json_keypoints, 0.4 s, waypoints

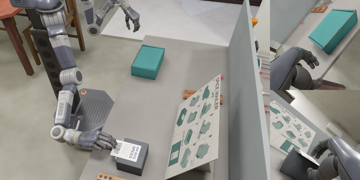R 456 -655 77, 84 -9 -53, 53 -6 85, 31, tips 15 23 124, 24 70 125, 6 70 125, -10 40 66, -22 39 60. L 385 189 139, 0 0 -100, -91 43 0, 32, tips 15 -24 124, 24 -70 125, 6 -70 126, -9 -40 66, -21 -39 60. Base. Camera 656 -1137 942, -13 69 -72, 98 18 -1
{"right": {"points": [354.6, -643.9, 141.0, 442.3, -653.6, 55.7, 469.3, -656.9, 99.2], "thumb": [15.0, 23.4, 124.1], "index": [23.6, 69.6, 125.0], "middle": [6.2, 69.9, 124.9], "ring": [-9.7, 40.2, 66.3], "little": [-21.6, 38.8, 59.9]}, "left": {"points": [384.7, 189.2, 259.0, 361.3, 200.1, 139.0, 408.0, 178.1, 139.0], "thumb": [14.8, -23.6, 124.4], "index": [23.7, -70.2, 125.1], "middle": [6.3, -70.2, 125.7], "ring": [-9.5, -39.9, 66.0], "little": [-21.3, -39.2, 59.5]}, "base": [0.0, 0.0, 0.000]}

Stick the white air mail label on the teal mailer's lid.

{"right": {"points": [371.3, -646.4, 141.2, 459.0, -656.3, 55.9, 485.9, -659.6, 99.4], "thumb": [14.9, 23.4, 123.8], "index": [23.6, 69.2, 125.0], "middle": [6.0, 70.6, 124.9], "ring": [-9.8, 40.2, 65.7], "little": [-21.2, 39.2, 59.1]}, "left": {"points": [384.6, 189.5, 259.0, 361.0, 200.3, 139.0, 408.2, 178.1, 139.0], "thumb": [14.5, -22.8, 124.3], "index": [23.7, -70.0, 125.1], "middle": [6.2, -70.2, 125.6], "ring": [-9.5, -39.9, 65.4], "little": [-21.5, -39.0, 59.5]}, "base": [0.8, 0.7, 0.000]}
